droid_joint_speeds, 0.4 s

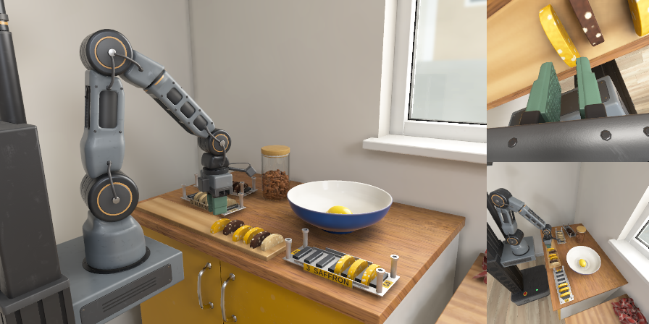R joints 18 -1 139 0 42 2, 326 -85 981, -1 0 -100, -34 -94 0, 19. Torso joints 518. Base. Camera -378 -805 1362, 73 64 -24, 65 -76 -3

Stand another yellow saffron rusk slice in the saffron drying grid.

[0.01, 0.03, 0.06, 0.00, -0.10, -0.65, 0.79, 0.000, 0.000, 0.000, 0.000]
